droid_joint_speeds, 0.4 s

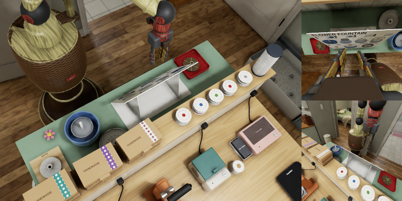R joints -28 13 19 83 1 64 34, 565 286 1146, 1 2 -100, -12 -99 -2, 40. Torso joints 245. Base. Camera 1018 -250 2114, -29 35 -89, 65 75 8

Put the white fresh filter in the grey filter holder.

[0.38, -0.24, 0.07, 0.25, 0.00, -0.08, -0.38, 0.70, 0.000, 0.000, 0.000, 0.000]
